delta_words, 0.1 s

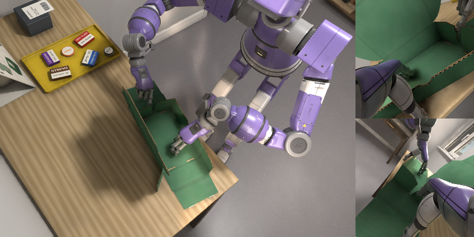R 7 1159 748, -9 98 -17, 49 -11 -87, 71, tips 15 -12 123, 15 104 124, 6 44 75, -10 40 67. L 184 1183 570, 2 100 1, 87 -3 50, 96, tips 16 7 124, 21 -106 124, 4 -110 125, -13 -107 122. Base. Camera 1201, 11 87 49, 99 -13 0

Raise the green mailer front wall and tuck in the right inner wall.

R left 2 down 2 away 3 tipaway 1 tipright 1 close 11t500509501i500491501m500500500r500500500 L right 2 down 9 near 1 tipaway 2 tipright 3 close 1t500500500i500500500m500499501r500500500 B500500500
